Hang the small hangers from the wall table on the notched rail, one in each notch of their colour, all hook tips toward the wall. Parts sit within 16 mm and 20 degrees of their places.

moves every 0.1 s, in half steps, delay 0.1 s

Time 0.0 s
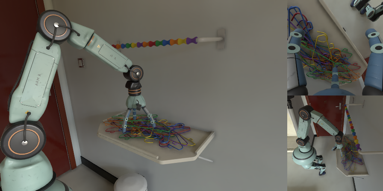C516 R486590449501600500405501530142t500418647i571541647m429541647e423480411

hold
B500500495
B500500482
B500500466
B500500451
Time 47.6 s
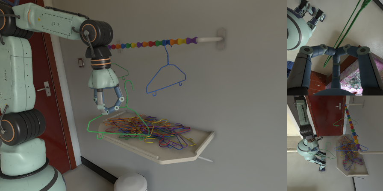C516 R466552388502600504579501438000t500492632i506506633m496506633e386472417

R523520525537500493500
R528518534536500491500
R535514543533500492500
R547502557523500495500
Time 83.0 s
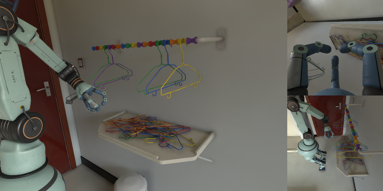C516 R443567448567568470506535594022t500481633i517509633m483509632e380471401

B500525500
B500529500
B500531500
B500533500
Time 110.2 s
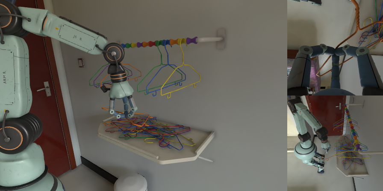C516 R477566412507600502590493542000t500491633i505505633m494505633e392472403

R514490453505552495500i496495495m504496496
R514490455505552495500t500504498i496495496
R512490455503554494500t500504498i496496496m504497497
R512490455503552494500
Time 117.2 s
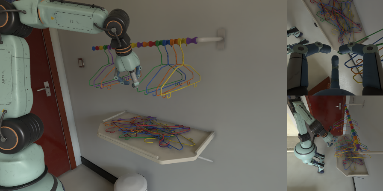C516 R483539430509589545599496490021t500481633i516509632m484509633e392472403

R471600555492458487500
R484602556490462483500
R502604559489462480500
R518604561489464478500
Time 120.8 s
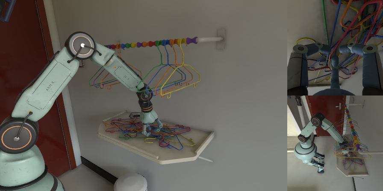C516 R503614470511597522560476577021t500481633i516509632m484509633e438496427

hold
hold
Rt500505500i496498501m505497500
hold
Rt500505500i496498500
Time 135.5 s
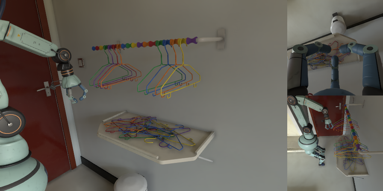C516 R404566479514599507502492600022t500481633i516510633m483509632e344472413

R514520528494500503500
R524530548489500507500
R532542559487502508500
R548552567485504510500
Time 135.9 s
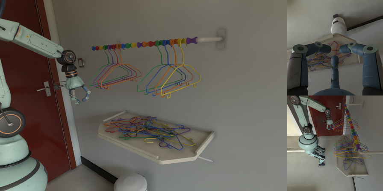C516 R407570485511599503502497600022t500481633i516510633m483509632e351471422

R559558572483502508500
R567562572481502506500
R574564568479502503500
R579564561480502501500
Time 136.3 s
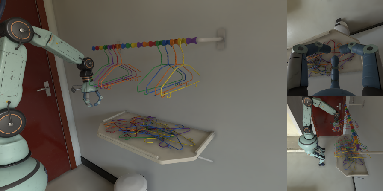C516 R419583500504599488504511599022t500481633i516510633m483509632e371478447

R581564557482502500500
R582562553482502500500
R580564551482502498500
R571560544484502496500
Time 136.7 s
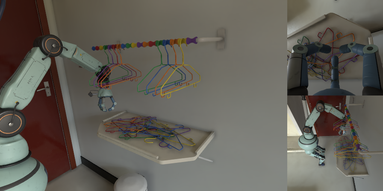C516 R436596512502596473505527596022t500481633i516510633m483509632e388495469

R558550534488502496500
R543538524492500497500
R528528516496500497500
R515516506498500498500
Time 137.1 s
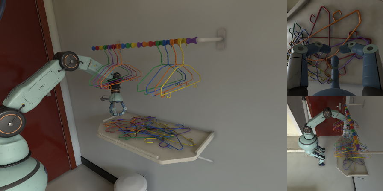C516 R449608520503593463507536593022t500481633i516510633m483509632e398513482

hold
hold
hold
R503506504
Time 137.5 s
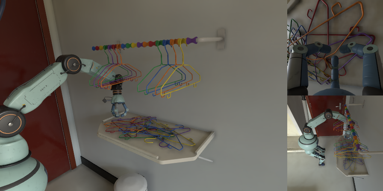C516 R451610521504593463507537593022t500481633i516510633m483509632e399516483

R509512507
R513522506500502500500
R514530504498502500500
R512530504
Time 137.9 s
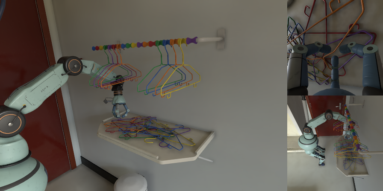C516 R453612522504593463508537593022t500481633i516510633m483509632e401519484

R508528501498500500500
R504522499498500500500
R502516498498500500500
hold
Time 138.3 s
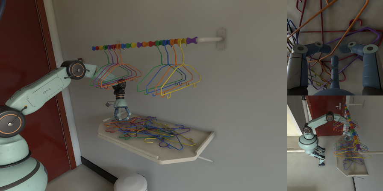C516 R455618522503592461508539592022t500481633i516510633m483509632e403524486

R500502500
hold
hold
Rt500505500i496497500m504498500
hold
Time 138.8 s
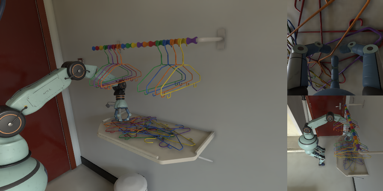C516 R455619522504592460508539592022t500481633i516510633m483509632e403525486

Ri496497500m504498500
Rt500504500i495498500m504498500
Rt500504500i495498500m504498500
Rt500504500i495498500m504498500
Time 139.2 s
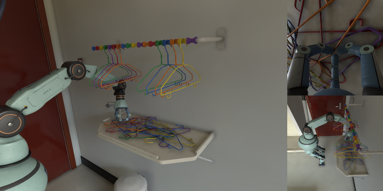C516 R455619522504592461508539592010t500487633i511506633m488507633e403525486

Rt500504500i496497500m504497500
Rt500505500i496497500m504497500
Rt500499500i495497500m505497500
Rt500501499i498498498m501499498
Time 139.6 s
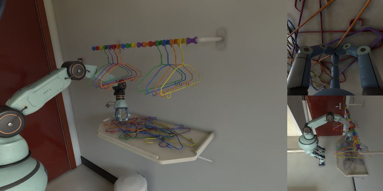C516 R455619522504592461508539592003t500491633i507505634m492505634e403525486

Rt500507495i491494492m509494492
Rt500514490i484490484m516491484
Rt500518486i479487477m521487478
hold
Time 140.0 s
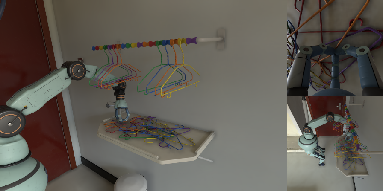C516 R455619522504592460508539592001t500491633i506505633m493505633e403525486

hold
R500496500
R498492500500500498500
R498488500501500496500
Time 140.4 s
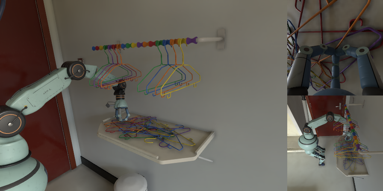C516 R455619522504592461508539592000t500491632i505505633m494505633e403525486

R498482498503500494500
R498474498503500494500
R495464493503498492500
R493452491504498488500
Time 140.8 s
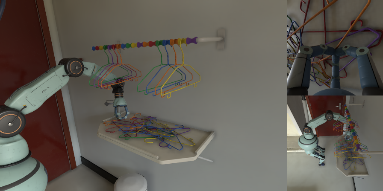C516 R455614521508592462510537592000t500491632i505505633m494505633e401520485

R488436482506500489500
R482422471506502489500
R467418461505500493500
R448426451504500501500
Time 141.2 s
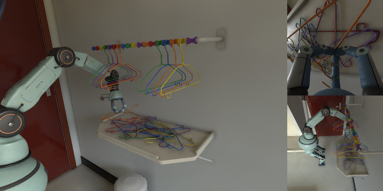C516 R451599517516593466513532594000t500491632i505505633m494505633e394506478

R431444444503500508500
R421464445502498514500
R415480444502498518500
R413488442499498520500
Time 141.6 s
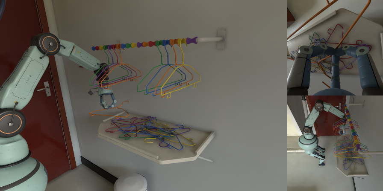C516 R436589505510595469509530595000t500491632i505505633m494505633e384490465

R415492440499498522500
R416496436499496522500
R418498431499496520500
R423500427500496518500
